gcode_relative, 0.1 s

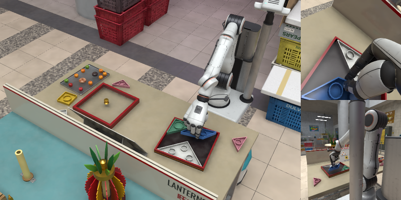R 523 80 70, -1 3 -100, 100 9 -1, 0, tips 21 56 176, 23 74 178, 9 64 89, -14 60 80, -31 59 72. Base. Camera 1664 502 1348, -63 -41 -66, -56 83 2

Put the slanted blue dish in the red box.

G91 G1 X-6.5 Y-6.1 Z0.5 A0.0 B0.0 C-1.9 S0.3
